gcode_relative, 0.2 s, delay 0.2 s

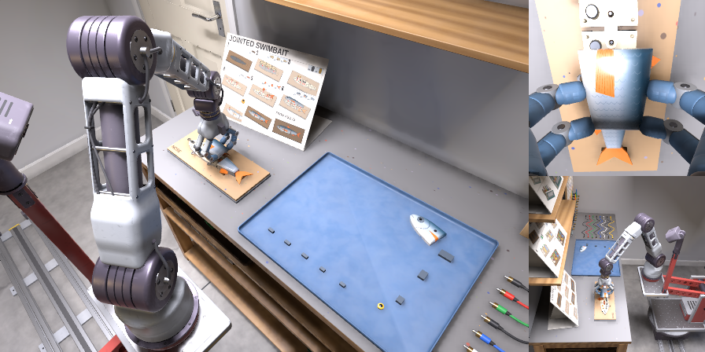R 732 278 62, 0 4 -100, 100 0 0, 48, tips 18 -33 133, 18 32 132, -18 28 130, -18 -29 130. Base. Camera 290 -466 806, 44 54 -72, 70 -71 -9

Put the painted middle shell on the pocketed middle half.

G91 G1 X-0.2 Y0.8 Z-4.1 A0.0 B0.0 C0.0 S33.7
